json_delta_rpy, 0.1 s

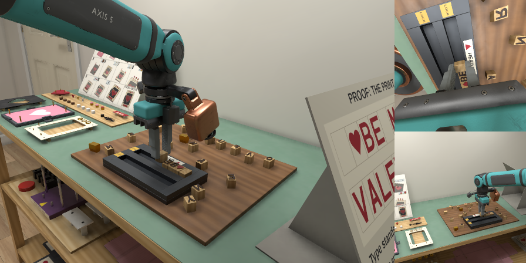R 721 -54 61, 0 0 -100, 95 -33 0, 23. Camera 192 -351 351, 86 34 -37, 38 -92 3

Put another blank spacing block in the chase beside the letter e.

{"arm": {"position": {"x": 0.1, "y": -1.4, "z": -1.0}, "grip": 0.00}}
